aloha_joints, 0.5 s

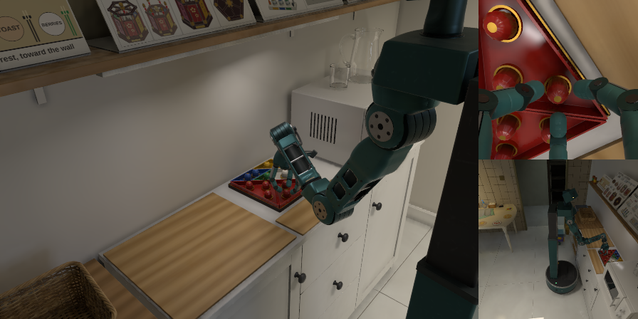R joints 7 23 103 -30 -96 -141, 512 -109 850, 0 0 -100, -54 84 0, 34, tips 0 -25 152, 23 13 152, -22 13 153. Torso joints 626. Base. Camera -306 685 1568, 71 -52 -47, -60 -80 -4
[0.125, 0.394, 1.790, -0.523, -1.676, -2.455, 0.23, 0.000, -0.025, 0.152, 0.023, 0.013, 0.152, -0.022, 0.013, 0.153, 0.626, 0.000, 0.000, 0.000]

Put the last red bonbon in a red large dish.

[0.125, 0.417, 1.819, -0.526, -1.721, -2.482, 0.23, 0.000, -0.025, 0.152, 0.022, 0.013, 0.152, -0.022, 0.013, 0.153, 0.626, 0.000, 0.000, 0.000]
